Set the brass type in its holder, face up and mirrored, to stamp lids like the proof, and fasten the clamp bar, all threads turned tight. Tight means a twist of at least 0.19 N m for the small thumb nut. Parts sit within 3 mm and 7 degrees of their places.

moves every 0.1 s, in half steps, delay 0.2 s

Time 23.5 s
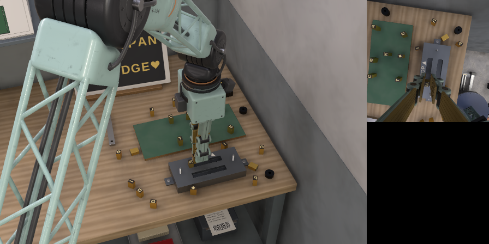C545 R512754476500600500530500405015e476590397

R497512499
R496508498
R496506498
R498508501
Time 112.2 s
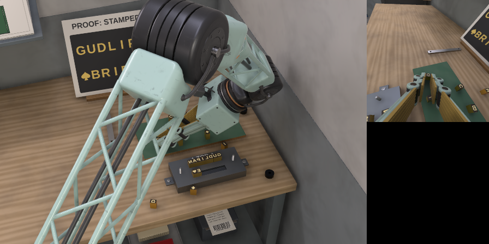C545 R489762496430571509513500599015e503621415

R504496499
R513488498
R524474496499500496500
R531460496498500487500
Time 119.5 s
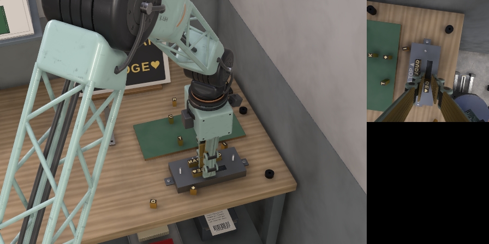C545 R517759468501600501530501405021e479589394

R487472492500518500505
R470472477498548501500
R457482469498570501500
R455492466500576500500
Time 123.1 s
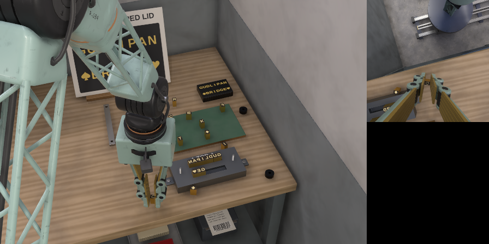C545 R483756443500600501400500506015e460575379

R550500538500426500500
R551500535501426497500
R551500535501426497500
R551500535502426499500
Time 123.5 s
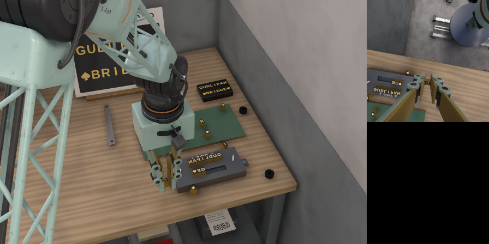C545 R492750450499600500409499459015e464576379

R549502536502426499500
R549500536503424498500
R549500536503424498500
R551500535503426498500
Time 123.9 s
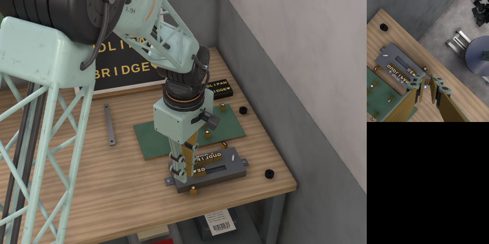C545 R503750457499600499445498417015e470580384

R550502538502426499500
R551504535501426497500
R539510529501442497500
R524512517502462499500
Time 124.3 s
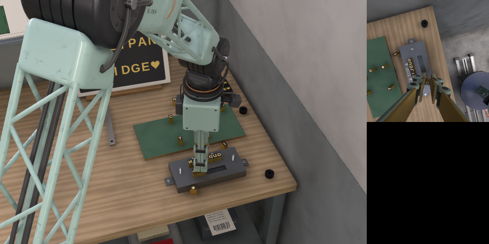C545 R514749465499600499498499400015e476585389

R511508509503480498500
hold
hold
hold
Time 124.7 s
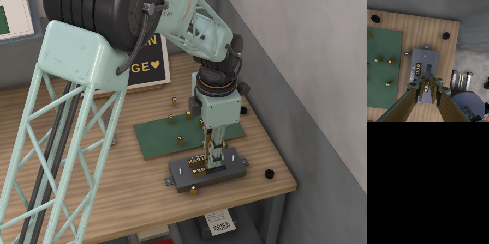C545 R520752470499600499530500405015e480589392

R500504500
R500510500
R500518500
R497522499
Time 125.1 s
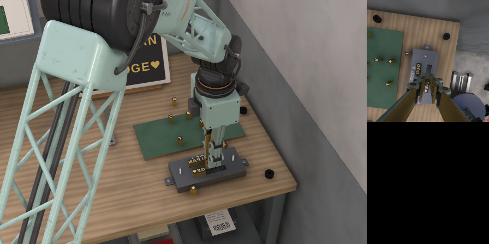C545 R520752470500600500530500405015e479588392

R497522499
R499518498
R499510498
R497506499
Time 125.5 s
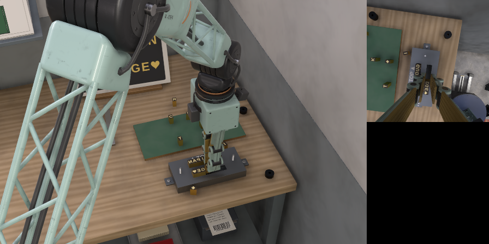C545 R520756470500600500530500405015e480590394

R497506499
R499508498
R500506500
hold
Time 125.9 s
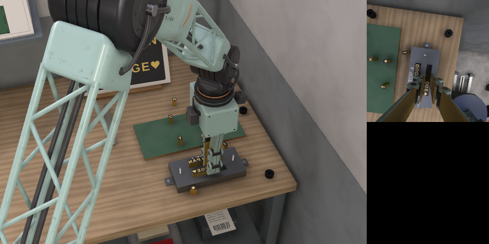C545 R519758469500600500530500405015e480591395

hold
R500500500
hold
hold
hold
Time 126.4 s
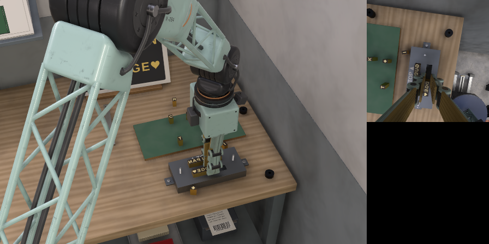C545 R519759469500600500530500405015e481591395

R500500500500500500510
R500500500500500500506
hold
hold
hold
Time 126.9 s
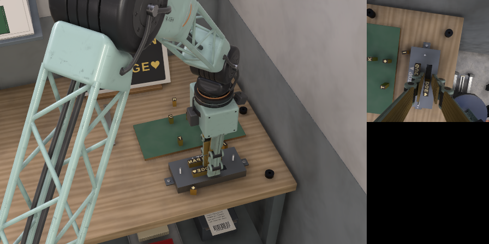C545 R519759469500600500530500405025e481591395

hold
R500496500
R500486500
R503476508500512500500
R510474529500540500500
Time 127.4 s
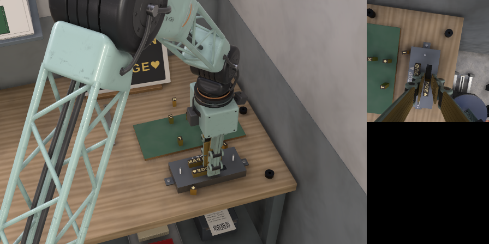C545 R519758469500600500530500405021e480591395

R517480546500564500500
R520492554500576500500
R519498555500578500500
R520504557500578500500
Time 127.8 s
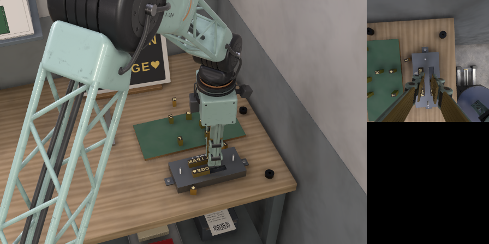C545 R522753475500600500504500400021e480591396

R520504557502578499500
R520508554502578499500
R519514552503574498500
R514522539503552498500
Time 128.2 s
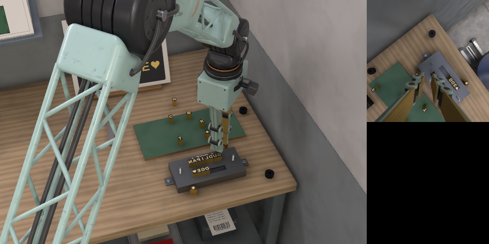C545 R526753487500600499447499415021e483598403

R506522520503528498500
R503516508504512499500
hold
hold
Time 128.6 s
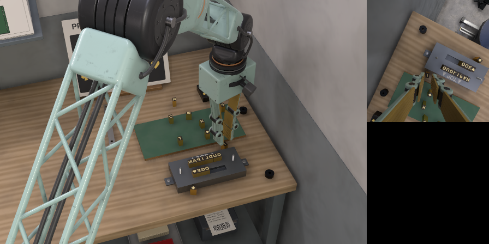C545 R529757495500600499418499443021e485605409

hold
hold
R502510499
R502520499
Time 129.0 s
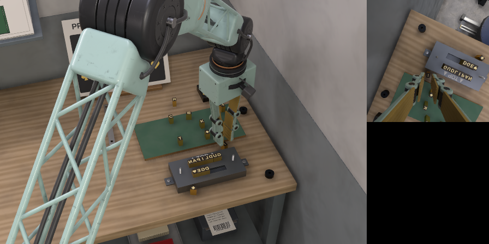C545 R529758495500600500417500444021e486605409

R500528500
R499524498
R499514498
R500506500
